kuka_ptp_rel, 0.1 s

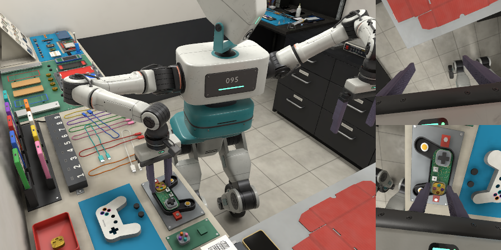R joints 123 70 -115 118 -78 91 32, 384 -327 42, 0 0 -100, 23 -97 0, 42. L joints -30 132 44 97 126 -92 33, 429 313 175, 0 0 -100, 0 -100 0, 128. Torso joints 208. Base. Camera 1082 -444 766, -78 23 -57, 28 96 0

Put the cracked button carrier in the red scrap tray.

R: GRIP(38.1)
